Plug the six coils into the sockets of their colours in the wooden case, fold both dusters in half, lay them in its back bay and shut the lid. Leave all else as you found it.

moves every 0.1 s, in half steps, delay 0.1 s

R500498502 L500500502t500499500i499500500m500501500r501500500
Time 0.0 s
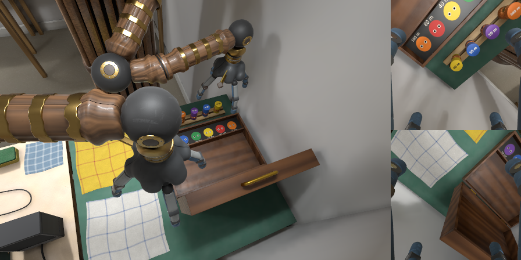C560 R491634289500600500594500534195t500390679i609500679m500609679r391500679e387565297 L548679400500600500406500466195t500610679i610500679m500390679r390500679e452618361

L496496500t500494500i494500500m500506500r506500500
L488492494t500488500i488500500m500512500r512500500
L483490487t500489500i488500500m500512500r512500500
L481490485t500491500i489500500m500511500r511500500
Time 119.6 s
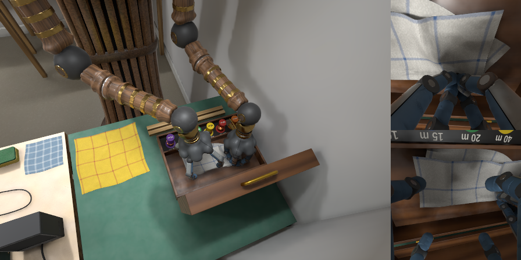C560 R526706331529595493587470461130t500425679i574500679m500575679r426500679e413635385 L565722335504596474543522588000t500513680i511503682m500495682r487498681e503641439

R469456513498500504500t500505500i495500500m500495500r505500500 L498500504t500473480i463497469m500541467r539502467
R455438518498500506500t500505500 Lt500497493i495498491m500509489r509502489
R445430522498500508500t500505500i495500500m500495500r505500500 L498496502t500515498i518498499m500479496r486502497
R431432523500502508500t500505500i495500500m500495500r505500500 L500476496t500518500i519497498m499472499r482502499
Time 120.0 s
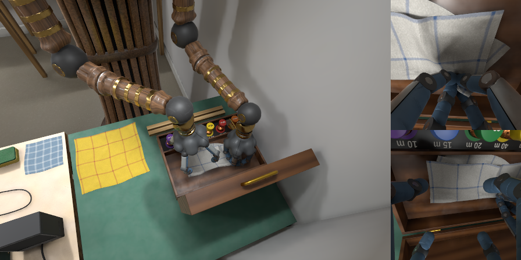C560 R519696333526596492588473462121t500430679i570500679m500570679r430500679e409637388 L565722335504596474543522588000t500514678i513503679m501494680r487498678e503641439

R419442521500502508500t500504500i493500500m500493500r507500500 L500456494500500500500t500519502i519497501m499470499r479502502
R405460514502500508500t500516497i477500496m500477496r523500496 L489448520500502506500t500507501i508499500m500486501r490500502
R398478510504500506500t500504499i494500499m500494499r506500499 L476452547499502512500t500501500m500498500r498500501
R394488510506500506500t500497501i505500501m500505501r495500501 L472468559499502516500t500497500
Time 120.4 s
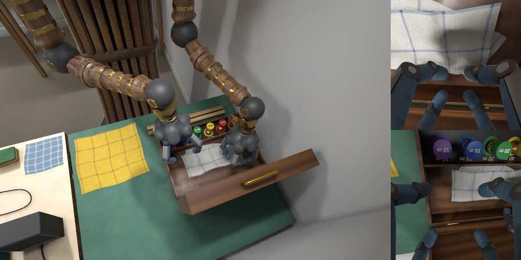C560 R498685337521597492589477461092t500442677i554500677m500554677r446500677e397641398 L563712339500596473543524587044t500532679i531500679m500468678r469500679e502642443

R394490510t500492502i512500502m500512502r488500502 L474484553499504516500t500498500
R394492508504500504500 L485496531
R394494508506502506500
R392494507506502506500 L498498502502500502500
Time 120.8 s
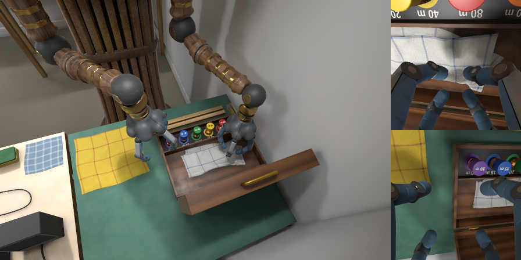C560 R475683338519598495590481460111t500435679i565500679m500565679r435500679e387642408 L560710346492596473542528586040t500530679i530500679m500470679r470500679e501642448

R392496507504500504500
R394496510504500504500
R393494512506500504500 L498498502
R393496512506500504500
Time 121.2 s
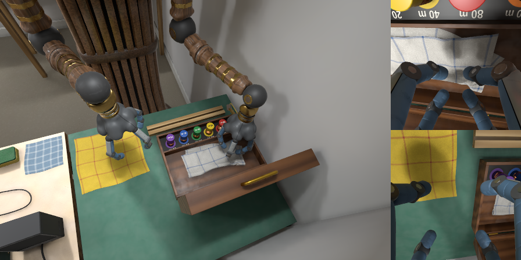C560 R455682339517599498590484459112t500434679i565500679m500566679r435500679e380642417 L559710346492596474542527586040t500530679i530500679m500470679r470500679e501642447

R391498511506500504500
R393498512
R394498510504500504500
R396498510506500504500
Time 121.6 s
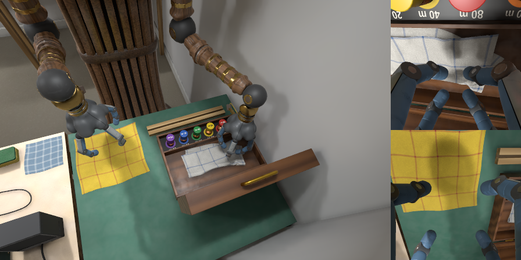C560 R432681341515599501590486459112t500434679i565500679m500566679r435500679e373640427 L559710346492596474542527586040t500530679i530500679m500470679r470500679e501642447

R401498512506500502500
R413498510504500502500
R434498507
R464500504502500502500
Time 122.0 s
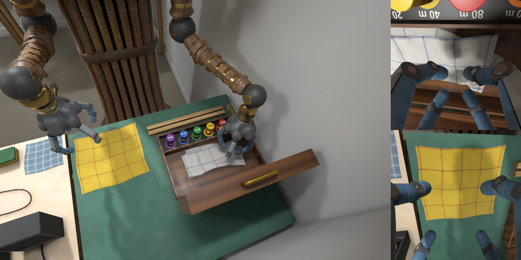C560 R410681343514599504590489459112t500434679i565500679m500566679r435500679e369638436 L559710346492596474542527586040t500530679i530500679m500470679r470500679e502642447

hold
R500498500
R500498502500500502500
hold
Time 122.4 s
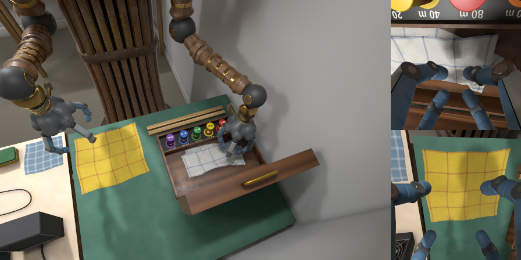C560 R409681343514599505591490459112t500434679i565500679m500566679r435500679e369638435 L559710346492596474542527587040t500530679i530500679m500470679r470500679e502642447

hold
hold
hold
L498498502
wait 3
L506504496t500506500i506500500m500494500r494500500
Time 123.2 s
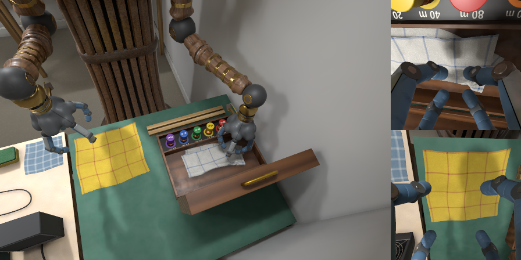C560 R409681343513599505591490459112t500434679i565500679m500566679r435500679e369638435 L559710346492596474542527587040t500530679i530500679m500470679r470500679e501642447

L512508491t500512500i511500500m500489500r488500500
L517508487t500516500i516500500m500484500r483500500
L516510489t500517500i518500500m500482500r482500500
L516508489498500500500t500517500i519500500m500481500r481500500
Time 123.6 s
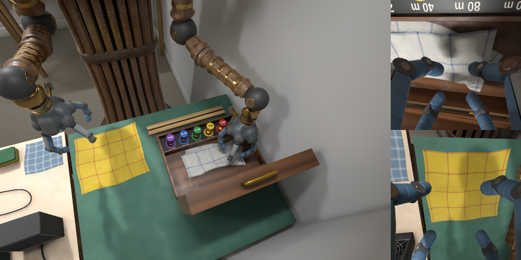C560 R409681343513599505591490459112t500434679i565500679m500566679r435500679e369638435 L563712343492596474542527586071t500546679i545500678m500455679r455500679e503642443

L516508489t500518500i519500500m500481500r481500500
L516510489t500518500i519500500m500481500r481500500
L514510489t500517500i518500500m500482500r482500500
L510510492m500487500
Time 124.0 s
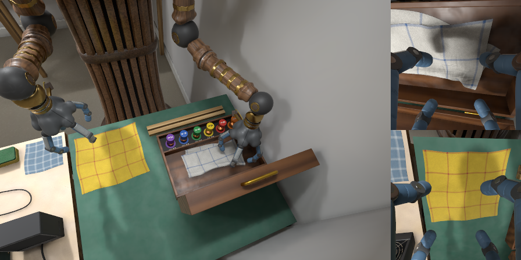C560 R409681343513599505591490459112t500434679i565500679m500566679r435500679e369638436 L566714341491596473542528586111t500566679i565500679m500435679r435500679e504641440

L506510496t500506500
L502510498
L500508500
L500508502
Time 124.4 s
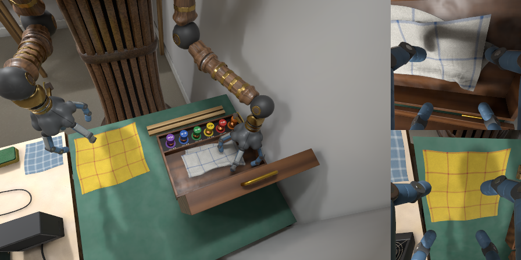C560 R409681343513599505591490459112t500434679i565500679m500566679r435500679e369638436 L567717340491596473542528586129t500574679i574500679m500426679r426500679e505641437

L500508502
hold
hold
Lt500501500
L496502506
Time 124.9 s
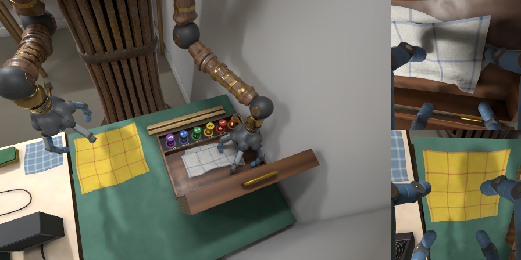C560 R409681343513599505591490459112t500434679i565500679m500566679r435500679e369638436 L568718340492596473542528586129t500574679i574500679m500426679r426500679e505641437

L493502516502500500500
L491502522504500502500t500502500
L489502524504500502500
L489502524504500502500
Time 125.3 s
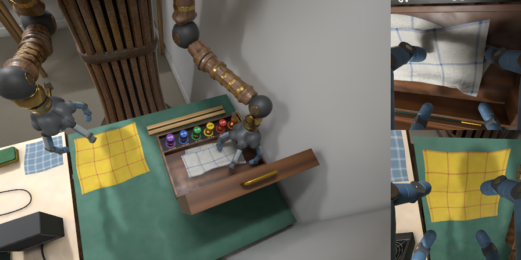C560 R409681343513599505591490459112t500434679i565500679m500566679r435500679e369638436 L566719343491597476542526587129t500574679i574500679m500426679r426500679e505641439

L489502526504500502500
L489502524504500502500t500502500
L489502524504500502500
L491498520504500502500
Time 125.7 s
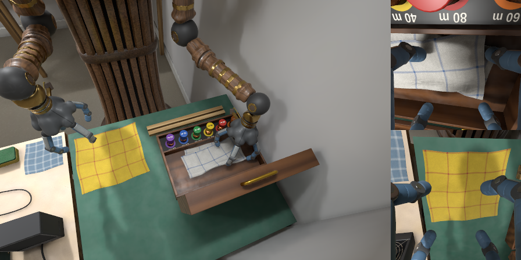C560 R409681343513599505591490459112t500434679i565500679m500566679r435500679e369638435 L564719348490597479542523588129t500575679i574500679m500426679r426500679e503641442

L496492512
L498484504
L498478500t500499500
L498470496
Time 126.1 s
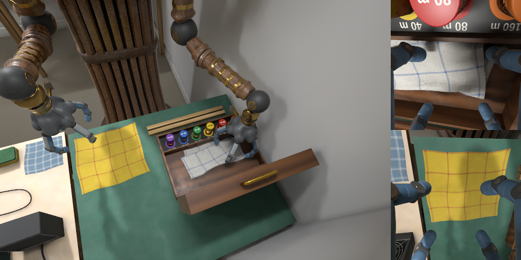C560 R409681343513599505591490459112t500434679i565500679m500566679r435500679e369638435 L563717350489597480542523588131t500576679i574500679m500426679r426500679e503642443

L496456492
L494446490
L494446490
L494458492
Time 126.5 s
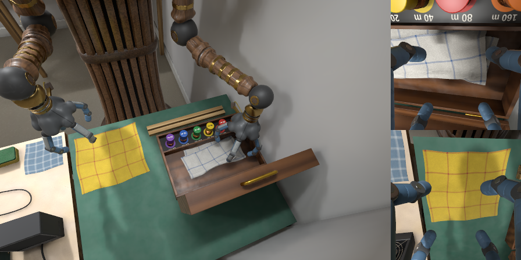C560 R409681343513599505591490459112t500434679i565500679m500566679r435500679e369638435 L562707348490597480542523588130t500575679i574500679m500426679r426500679e503641443

L496478496
hold
hold
L476500491500498494500
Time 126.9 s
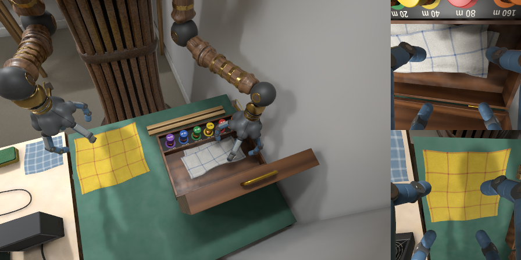C560 R409681343513599505591490459112t500434679i565500679m500566679r435500679e369638435 L562703347489597480542523588130t500575679i574500679m500426679r426500679e504641441

L449500480503498486500
L423502469503496480500
L410504462503496476500
L402504458503496472500
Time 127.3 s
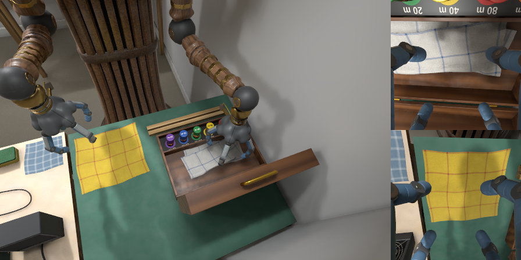C560 R409681343513599505591490459112t500434679i565500679m500566679r435500679e369638435 L548704340503598482542515590130t500575679i574500679m500425679r426500679e500642446

L400504458503494472500
L408508462503494476500
L421514467503496478500
L445524476503498484500
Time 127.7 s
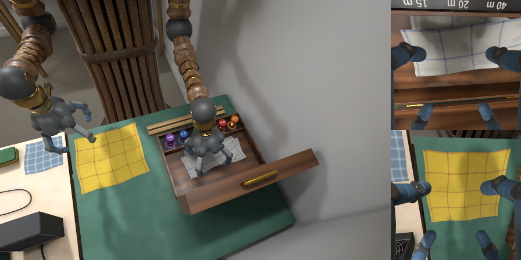C560 R409681343513599505591490459112t500434679i565500679m500566679r435500679e369638435 L531706332521597486540505592130t500575679i574500679m500425679r426500679e498642445

L466536489500500492500
L486540497
L498534502
L502524502
